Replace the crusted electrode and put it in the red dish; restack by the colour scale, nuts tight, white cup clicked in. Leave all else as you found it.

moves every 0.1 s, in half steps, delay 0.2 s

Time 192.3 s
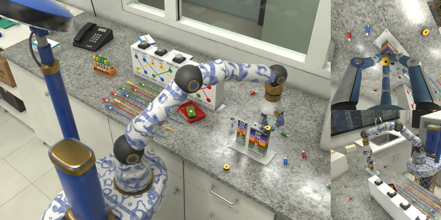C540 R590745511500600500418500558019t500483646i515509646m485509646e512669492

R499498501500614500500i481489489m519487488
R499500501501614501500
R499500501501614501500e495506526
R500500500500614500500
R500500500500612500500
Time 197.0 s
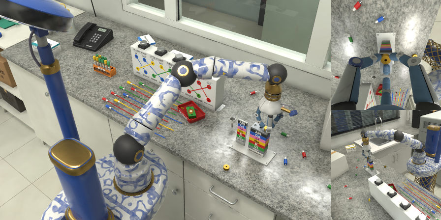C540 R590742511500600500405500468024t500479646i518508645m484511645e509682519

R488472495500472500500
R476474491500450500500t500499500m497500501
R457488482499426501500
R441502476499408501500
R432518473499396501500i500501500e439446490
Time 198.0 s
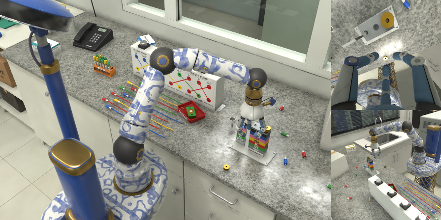C540 R567745502500600500509500400038t500473647i523513646m477513647e489661510

R448556480499388501500
R452560481499388501500
R458564483499388501500
R464568486500390500500
R475564488500402500500
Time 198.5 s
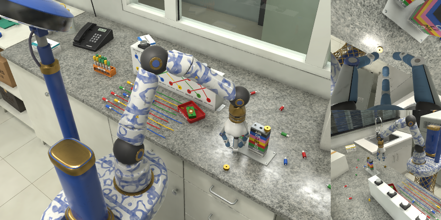C540 R554760496500600500591500458038t500473647i523514646m477513647e485654498

R484556494500416500500
R491542498500438500500
R496526499500462500500
R499510499500484500500
R500502500
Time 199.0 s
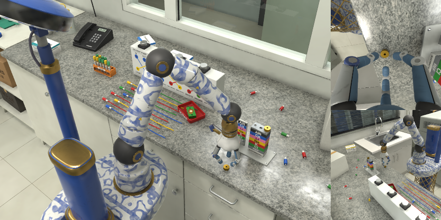C540 R549773494500600500597500524038t500473647i523514646m477513647e490655496

R500500500500500500500
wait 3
R500508500
R499518499
R497528497
R498532496
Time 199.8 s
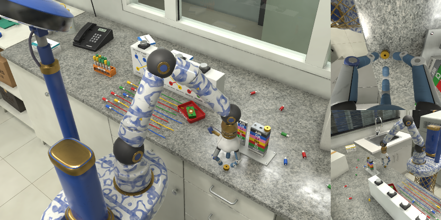C540 R549775494500600500597500526038t500473647i523514646m477513647e491656496

R501528499
R500520500e510510512
hold
hold
hold
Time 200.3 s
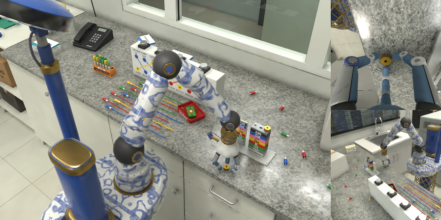C540 R549782494500600500597500525038t500473647i523514646m477513647e495659499

R500500500t500505500i496498500m505498500
hold
Rt500505500i496498500m505497500
Rt500505500i496497500m505497500
Rt500505500i496497500m505497500
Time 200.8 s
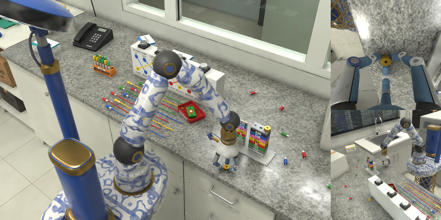C540 R549782494500600500597500525029t500478647i520512646m481511647e495659499

Rt500505500i496497500m505497500
Rt500501500i496498500m501499500
Rt500503499i497498499m505497498
Rt500508496i491495495m511494494
Rt500510495i489493493m513492492
R500496500500498500500i489494494m512493493
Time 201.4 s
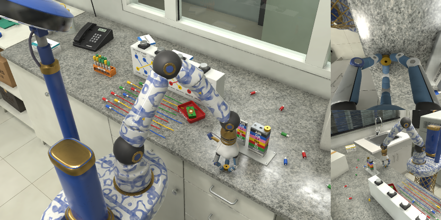C540 R549782494500600500597500525021t500482647i516509647m484509647e495659499

R500488500500494500500
R500476500500480500500
R501464501500458500500
R506450505500434500500
R513436512499412499500t500510496i488494494m512492494
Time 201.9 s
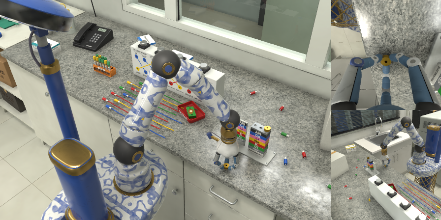C540 R549778494500600500593500536019t500482646i516509646m485509646e492656496

R521428516497398500500t500511495i486493493m513491493
R526428522499392501500t500512494i485492492m515490491
R534430525499390501500t500513494i484492492
R537434528500388500500m516490491
R540438534500388500500
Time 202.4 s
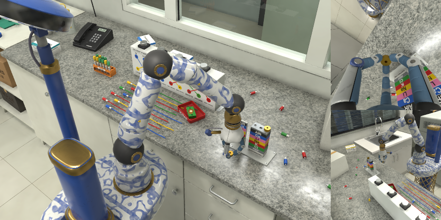C540 R554761498500600500533500595019t500483646i516509646m485509646e487652489

R543442536500390500500
R546444539499388499500
R547448540500388500500
R550452540500390500500
R551456542500390500500
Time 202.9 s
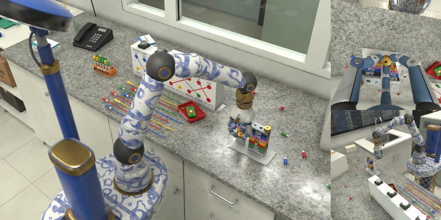C540 R565745508500600500435500576019t500483646i515509646m485509646e492655488

R549466542500396500500e540526515
R544476538501410499500e540528515
R535490530501432499500
R521502516501456499500
R509508508501476499500
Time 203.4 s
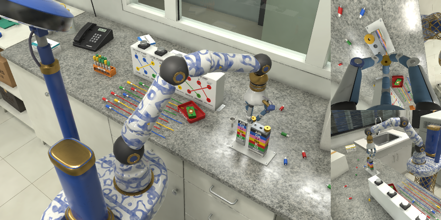C540 R578736518499600500400499495019t500483646i515509646m485509646e503662491

hold
R501500499500498500500
hold
hold
hold
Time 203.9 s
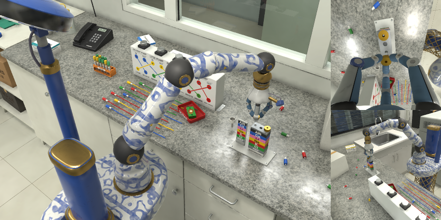C540 R580737520500600500402500479019t500483646i515509646m485509646e505663491

R499502499
R500506497
R500510497
R500510497
R500510500
R500512500t500509496i489494494m511491494
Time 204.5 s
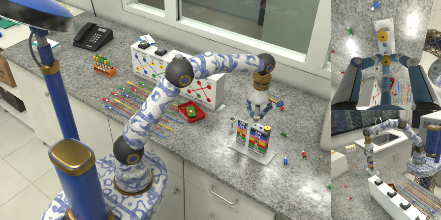C540 R580738519500600500402500479019t500483646i515509646m485509646e505663491

R500512500m510492494
R500510500
R500510500t500509496
R500510500
R500510500
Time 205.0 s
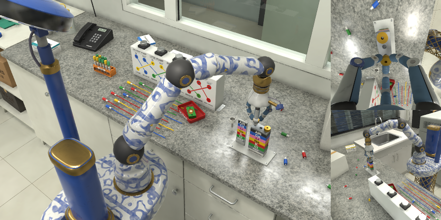C540 R580741519500600500402500479019t500483646i515509646m484508647e505663491

R500510500
R500510500
R500508500
R500504500i491493495m512493494
R500502500t500510495i489492494m514492493
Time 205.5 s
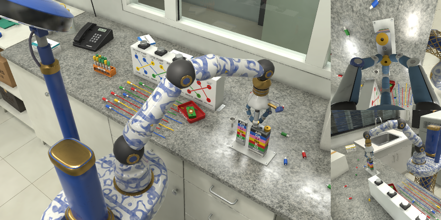C540 R580744519499600500402500479019t500483646i515509646m484508647e506663491

R500504500t500510496i490493495m513493494
R500500500i489493494m514492493
Rt500511495i488492493
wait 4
R501500499499512499500t500509496i491493495m512493494
R501500499499528499500
R501500499500564500500i490493495
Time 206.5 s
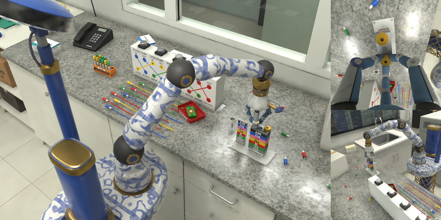C540 R580744519500600500402500483019t500483646i515509646m485509646e506663492

R501500499500598500500i490494495
R501500499500614500500t500510495i488494494m513491493
R500500497500616500500t500511495i486493493m514490492
R500500497501616501500t500513494i484492492m515489491
R500500500501618501500
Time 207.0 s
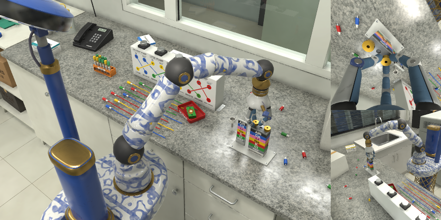C540 R580744519500600500421500562019t500483646i516509646m485509646e504664495

R500500500500618500500t500512494
R500500500500618500500
R500500500500618500500e491506527
R500500500500616500500
R500500500500616500500
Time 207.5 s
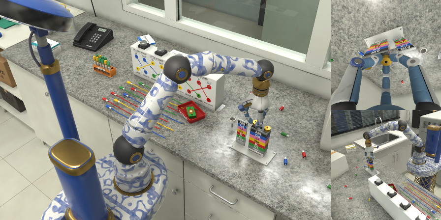C540 R580744519500600500518500598019t500483646i516509646m485509646e503665501

R500500500503616500500
R500500500501618499500
R500500500500618500500
R500502500501618501500e494512527
R500502500503616500500
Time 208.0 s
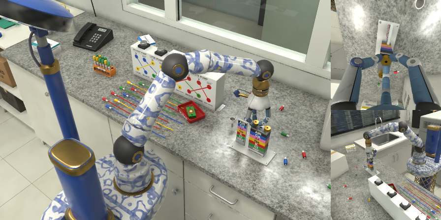C540 R580744519500600500595500531019t500483646i516508646m485509646e501666507

R500500500500616500500
R500500500500618500500
R500502500500618500500
R500502500500616500500
R501502499500616500500e496518531
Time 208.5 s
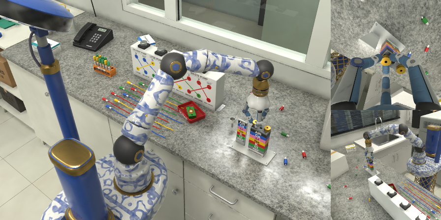C540 R580744519500600500571500430018t500483646i516508646m485509646e500669513

R500500497501616499500
R500502500500616500500
R500502500500618500500
R500502500500618500500
R500502497500608500500i484493491m514489492e498524526
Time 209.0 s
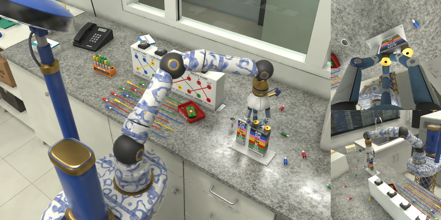C540 R580744519500600500472500404018t500483646i515508646m485509646e499674520

R500500497500568500500
R500502500500526500500
hold
Rt500512495i487494493m514491493
R500502500500498500500t500509496i489495495m511493495
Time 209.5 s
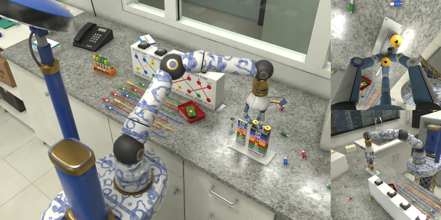C540 R580744519500600500427500431018t500482646i515508646m485508646e499677524

R499500499500494500500t500503499i496498499m504497499
R499502499500490500500t500499500i501500500m499500500
R500502500500484500500t500499500
R500502500500472500500t500499499i501501499m499501499
R501500499500438500500t500498500i502501500m498502500
R501498499500402500500t500497500i503501500m497502500
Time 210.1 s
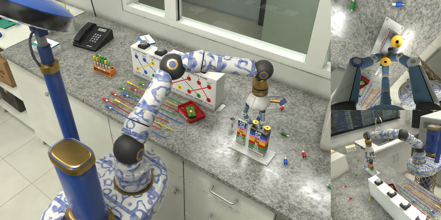C540 R580745519500600500434500425022t500480647i516509646m483508647e499676523

R500498500500382500500i502501500
R500498500499380499500m498502500e502482477
R500498500499380499500i501501501
R501500499500378500500
R500498497499380501500
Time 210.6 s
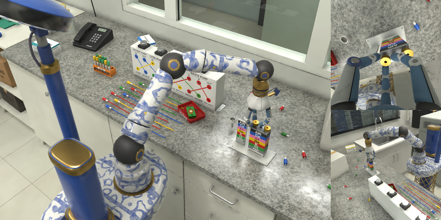C540 R580745519500600500522500402029t500477647i519511646m480511647e499671517

R500498500499380499500i501500500
R499498501500378500500
R500498500500380500500e506492479
R501500499500380500500
R500500500500380500500
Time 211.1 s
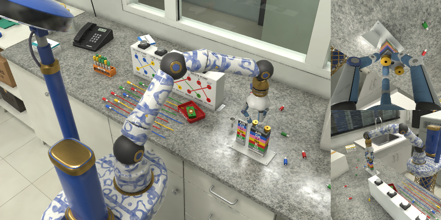C540 R580744519500600500597500478030t500477647i520511647m479512647e501667509

R500498500497380500500
R500498500497378500500
R500500500500380500500
R500500500500380500500
R500500500500378500500
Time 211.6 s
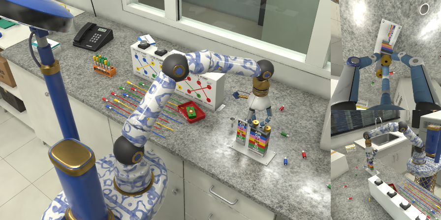C540 R580744519500600500563500578031t500477647i520511647m479512647e502665503

R500498500500380500500
R500498500499380499500e505496486
R500500500499380499500
R499500501497378500500
R501500499499378501500
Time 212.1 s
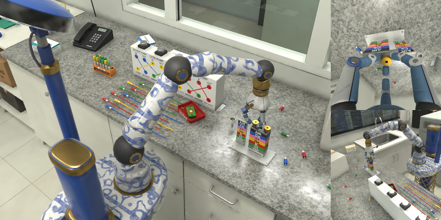C540 R580744519500600500458500591031t500477647i521511647m479512647e504664497

R501498499500380500500
R500500500500388500500
R499498499500430500500
R500500500500474500500
hold
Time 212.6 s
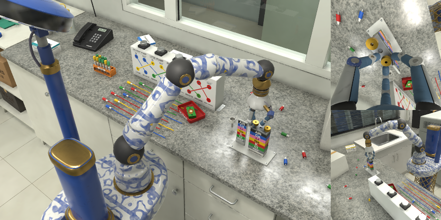C540 R580744519500600500400500509031t500477647i521511647m479512647e506664492

hold
R500498500500502500500t500503500i497499500m503499500
R500498500501504499500t500505500i495498500m505498500
R500498500501508499500t500505500
R499500499500510500500t500505500i495497500m505497500
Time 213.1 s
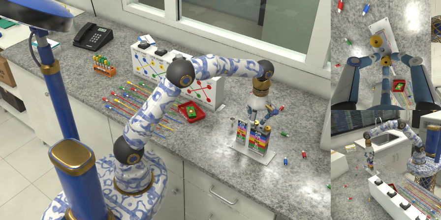C540 R580744519500600500400500504028t500479647i519511647m481511647e505663492

R500500500500516500500t500503500i495497500m500499499
R500500500500526500500t500502499i497498499m504497498
R500500500500562500500t500507497i491495495m510494495
R500500500500600500500t500509495i488494493m514492493
R500500500501618501500t500509495i487495493m514491493e493502526
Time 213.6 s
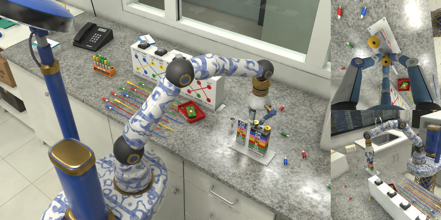C540 R580744519500600500403500523021t500482647i516508647m483511647e505663493

R500500500501620501500t500510495i485495492m514490492
R500500500500618500500t500511495i483494491m515489491
R500500500500620500500t500512495i482494491m515488491
R500500500500620500500
R501500501500622500500
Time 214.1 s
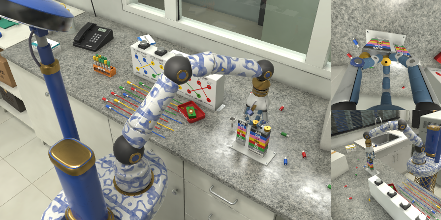C540 R580744519500600500473500596019t500484646i516507646m485510646e503664499

R501500501500622500500
R501500499501620499500
R501500499501620499500e493508526
R501500499501622501500
R501500499501622501500
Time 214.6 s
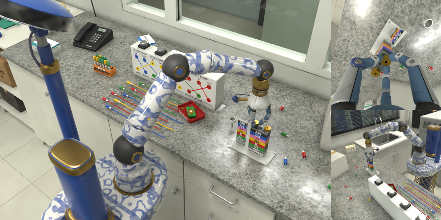C540 R580744519500600500575500566019t500483646i516508646m485510646e501666505

R501500499500620500500
R501500499500620500500
R500500497500620500500t500512494i482495491m514488492e493514529
R500500497501620499500
R500500497500622500500
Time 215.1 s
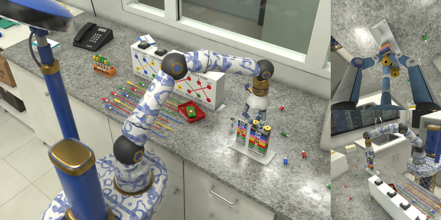C540 R580744519499600500593501462019t500483646i515508646m485510646e500669512

R500500497500620500500
R500500497500620500500
R498500496500620500500e497520530
R498500496500620500500
R497500497500620500500
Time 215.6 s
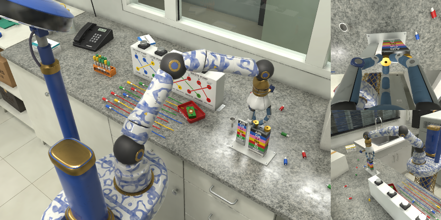C540 R580744519500600500506500400019t500483646i515508646m484509647e499673519

R497500497500614500500
R499500499500572500500
R497500500500526500500
hold
Rt500511494i485495492m514491492
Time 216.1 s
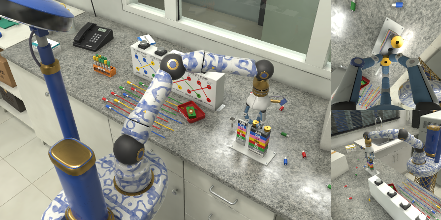C540 R580744519500600500428500431019t500483646i514508646m484509647e499677523

Rt500509496i488496494m511493494
R499500499500496500500t500503499i496498498m504497498
R499500499500490500500t500499500i501500500m499500500
R497500500500484500500t500499500i501501500m499500500
R497500500499472501500t500499500i501501500m499501500
R499500499499436501500t500498500i501501500m498501500e502494491
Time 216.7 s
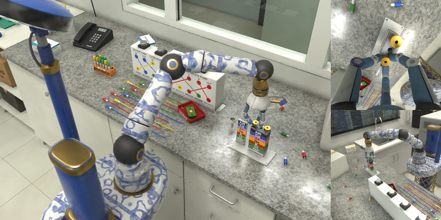C540 R580744519501600500431501428022t500481647i516509647m482509647e499676523

R500500500500400500500t500497500i503502500m497502500
R500500500500384500500t500497499
R500500500500380500500
R500500500500380500500t500499500i501501500
R501498499500380500500m500501500
